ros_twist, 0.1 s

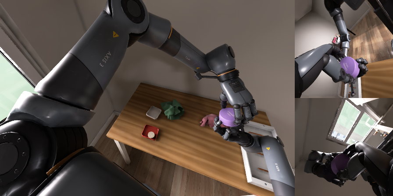R 510 -117 325, 0 36 93, -53 79 -31, 62, tips 15 10 123, 27 89 125, 6 89 124, -14 42 56. L 504 -108 360, 6 -37 -93, 78 60 -19, 63, tips 20 -2 124, 27 -82 125, 6 -81 125, -15 -75 121. Camera 119 40 719, 59 36 -73, 52 -86 0

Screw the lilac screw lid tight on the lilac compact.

right_twist: {linear: {x: 0.000, y: 0.000, z: 0.000}, angular: {x: 0.00, y: 0.00, z: 0.00}}
right_gripper: {position: 0.048}
right_thumb: {thumb_x: 0.000, thumb_y: 0.000, thumb_z: 0.000}
right_index: {index_x: 0.000, index_y: 0.000, index_z: 0.000}
right_middle: {middle_x: 0.000, middle_y: 0.000, middle_z: 0.000}
right_ring: {ring_x: 0.000, ring_y: 0.000, ring_z: 0.000}
left_twist: {linear: {x: 0.000, y: 0.000, z: 0.000}, angular: {x: 0.01, y: -0.06, z: -0.20}}
left_gripper: {position: 0.048}
left_thumb: {thumb_x: 0.000, thumb_y: 0.000, thumb_z: 0.000}
left_index: {index_x: 0.000, index_y: 0.000, index_z: 0.000}
left_middle: {middle_x: 0.000, middle_y: 0.000, middle_z: 0.000}
left_ring: {ring_x: 0.000, ring_y: 0.000, ring_z: 0.000}
